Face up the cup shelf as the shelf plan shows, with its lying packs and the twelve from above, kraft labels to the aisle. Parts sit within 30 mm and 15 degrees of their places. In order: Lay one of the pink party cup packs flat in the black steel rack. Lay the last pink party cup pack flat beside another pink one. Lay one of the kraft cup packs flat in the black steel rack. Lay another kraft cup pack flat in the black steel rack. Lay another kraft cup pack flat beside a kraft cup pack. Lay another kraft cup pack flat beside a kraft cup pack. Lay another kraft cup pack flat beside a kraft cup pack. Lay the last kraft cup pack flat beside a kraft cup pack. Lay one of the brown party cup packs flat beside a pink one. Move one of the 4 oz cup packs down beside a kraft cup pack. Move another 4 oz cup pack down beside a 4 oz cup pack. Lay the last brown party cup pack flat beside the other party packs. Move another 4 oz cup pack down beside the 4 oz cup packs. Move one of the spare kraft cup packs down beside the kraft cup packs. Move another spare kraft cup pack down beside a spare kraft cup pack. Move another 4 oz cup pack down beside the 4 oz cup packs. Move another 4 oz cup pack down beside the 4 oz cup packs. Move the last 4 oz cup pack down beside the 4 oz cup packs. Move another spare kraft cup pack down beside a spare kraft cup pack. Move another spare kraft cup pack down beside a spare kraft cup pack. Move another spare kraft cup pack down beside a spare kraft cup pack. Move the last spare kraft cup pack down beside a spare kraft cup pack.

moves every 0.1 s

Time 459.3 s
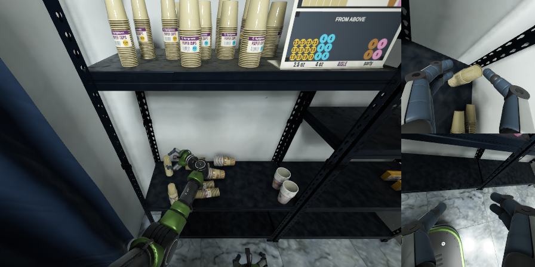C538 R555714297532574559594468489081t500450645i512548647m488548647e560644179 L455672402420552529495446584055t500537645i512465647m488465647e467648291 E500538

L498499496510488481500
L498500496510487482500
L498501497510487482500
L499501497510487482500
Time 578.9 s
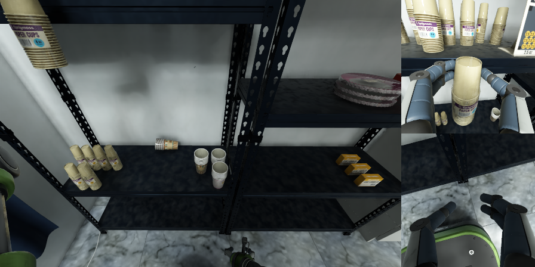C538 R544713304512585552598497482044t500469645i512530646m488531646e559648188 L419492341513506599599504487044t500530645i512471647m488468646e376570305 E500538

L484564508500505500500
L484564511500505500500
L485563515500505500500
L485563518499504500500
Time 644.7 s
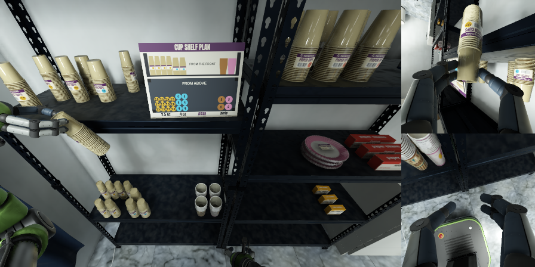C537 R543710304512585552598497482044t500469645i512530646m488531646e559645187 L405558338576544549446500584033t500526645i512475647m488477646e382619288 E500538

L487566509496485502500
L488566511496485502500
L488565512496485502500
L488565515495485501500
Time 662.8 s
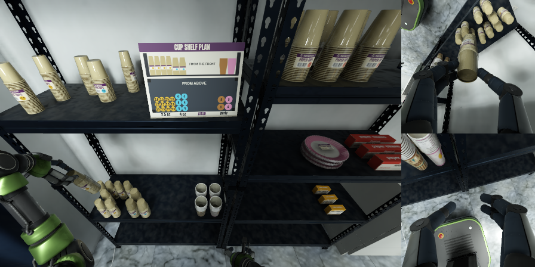C537 R543710304512585552598497482044t500469645i512530646m488531646e559645187 L369629347531589532436494577031t500524645i512476646m488477646e404643278 E500538

L521538506498498501500
L514523504
L507510501499499500500
hold
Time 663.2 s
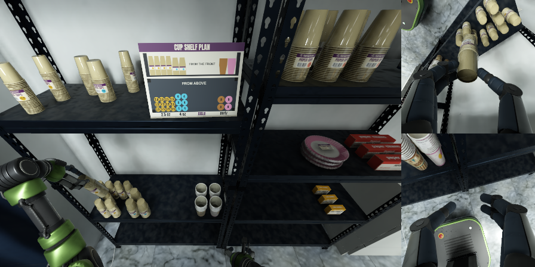C537 R543710304512585552598497482044t500469645i512530646m488531646e559645187 L374637349530590531435495576031t500524645i512476646m488477646e411648275 E500538

hold
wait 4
L500499500
hold
hold
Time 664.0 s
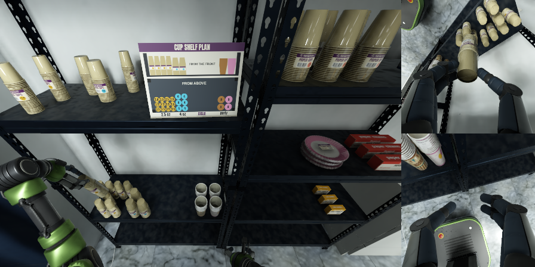C537 R543710304512585552598497482044t500469645i512530646m488531646e559645187 L373637349530590531434495575031t500524645i512476646m488477646e411648275 E500538

hold
B501501500
B507507500
B516518500
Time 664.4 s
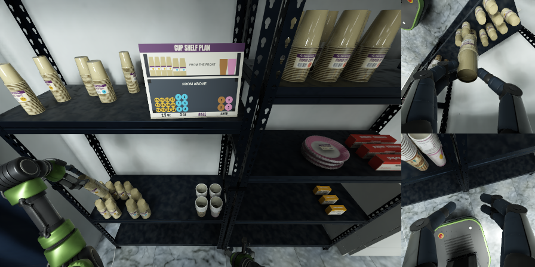C537 R542710305512584552598498482044t500469645i512530646m488531646e558645188 L373636350529590532434495575031t500524645i512476646m488477646e410648276 E500538

B526529499
Li500515495 B532536499
B532536499
B526530499
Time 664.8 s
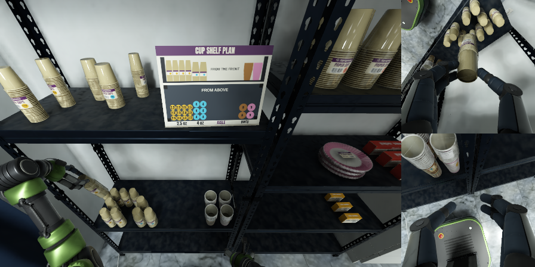C538 R542712303513585552598497482044t500469645i512530646m488531646e560647184 L372641349530590531434496575031t500524645i512476646m488477646e413651272 E500538

B516518499
hold
hold
hold
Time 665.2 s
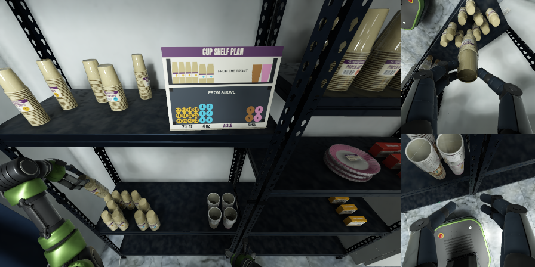C537 R544708305513585552598497481044t500469645i512530646m488531646e558642188 L375635351530590531435495576031t500524645i512476646m488477646e412647277 E500538

hold
hold
L497502502
hold
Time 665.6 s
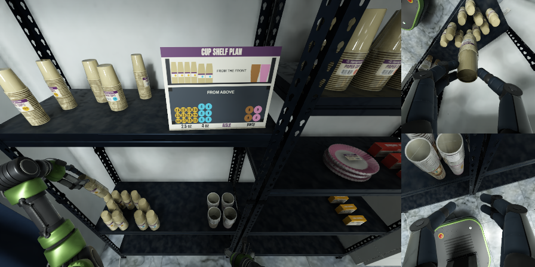C537 R543708305513585552598497481044t500469645i512530646m488531646e558643188 L374635352530590531435496576031t500524645i512476646m488477646e411647277 E500538

hold
hold
hold
hold
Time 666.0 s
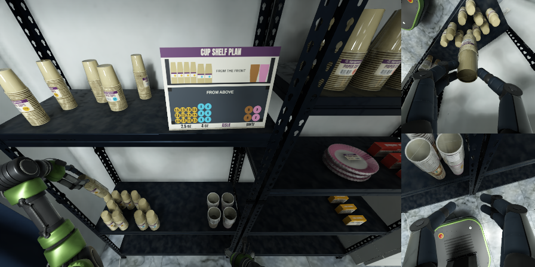C537 R543708306513585552598497481044t500469645i512530646m488531646e557643189 L374635352530590531435495576031t500524645i512476646m488477646e411647278 E500538

hold
hold
L507511502499499500500
L514525506498498500500
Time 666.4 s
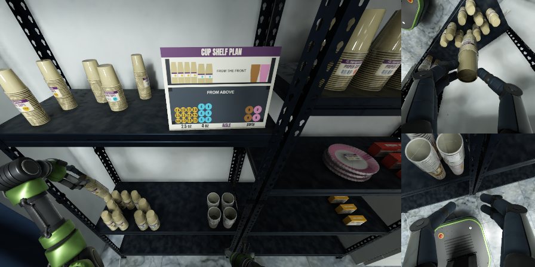C537 R543708305513585552598497481044t500469645i512530646m488531646e558643189 L375637352530590531435496576031t500524645i512476646m488477646e412647277 E500538

L522540510497498500500
L525549513496497501500
L527555514496497501500
L528557514495496501500t500488497i500515495
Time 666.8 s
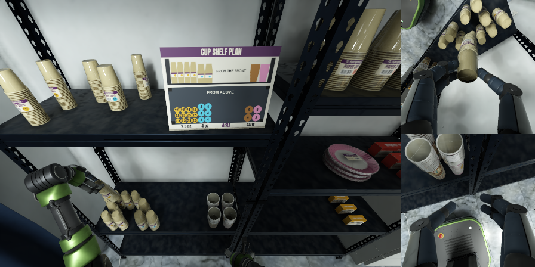C537 R543708305513585552598497481044t500469645i512530646m488531646e558643189 L382654357529592527432499573031t500524645i512476646m488477646e421651273 E500538

L527559513495496501500
L526559512495496502500
L522561511495496502500
L518562509495496502500
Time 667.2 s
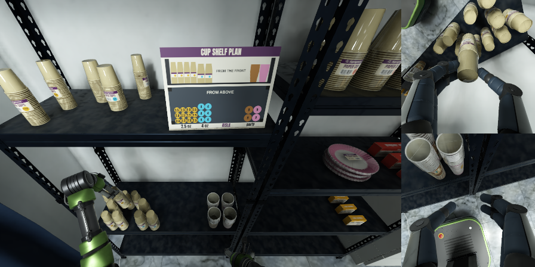C537 R543708305513585552598497481044t500469645i512530646m488531646e557643189 L391674361526594522429503570031t500525645i512477646m488477646e429655269 E500538

L512563507495496503500
L507563506496496504500
L500562506497496504500
L494558507498496504500
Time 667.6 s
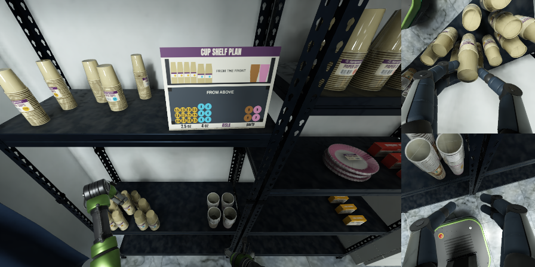C537 R543708305513585552598497481044t500469645i512530646m488531646e557643189 L392694363522596519426504567031t500525645i512477646m488477646e433656266 E500538

L489548506499496504500
L487536506500497504500
L489522504500498503500
hold
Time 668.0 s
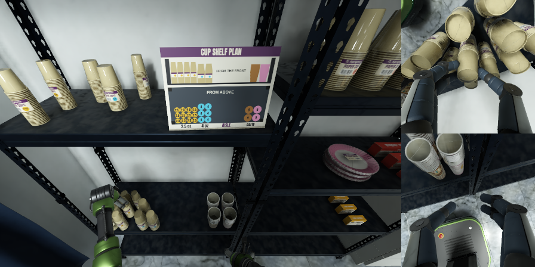C537 R543708305513585552598497481044t500469645i512530646m488531646e558643189 L389708366518597519423502564031t500525645i512477646m488477646e432656267 E500538

hold
L499500499
hold
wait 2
L497503498501500500500
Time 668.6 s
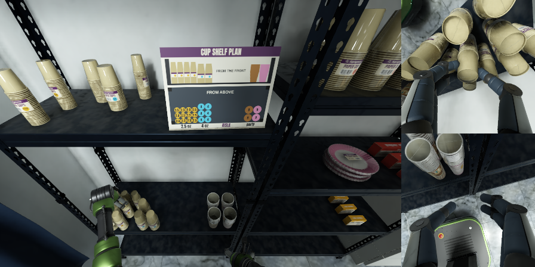C537 R543708305513585552598497481044t500469645i512530646m488531646e557643189 L388709366517597518423501564031t500525645i512477646m488477646e432656268 E500538

L493507498
L489510498502500501500
L488509499
L489508499
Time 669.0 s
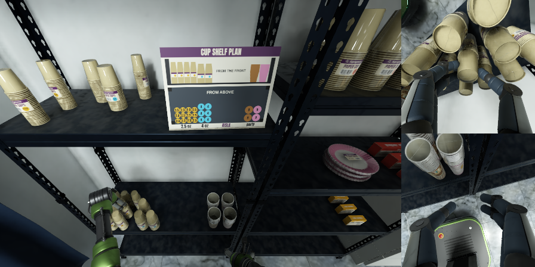C537 R543708305513585552598497481044t500469645i512530646m488531646e557643189 L385712365516597520423500564031t500525645i512477646m488477646e431656268 E500538

L492507499
L495507499
L498506500t500490497i500511496m500507498
Lt500497499i500504499m500502499
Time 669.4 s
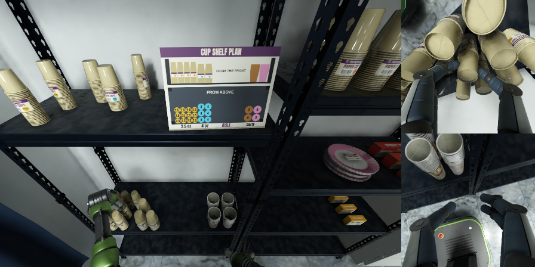C537 R543708305513585552598497481044t500469645i512530646m488531646e557643189 L382715366516597520423499564031t500525645i512477646m488477646e430655268 E500538

Lt500501500i500499500m500499500
L501500499t500502500i500498500m500498500
Lt500503500i500497500m500497500
Lt500504500i500496500m500496500
hold
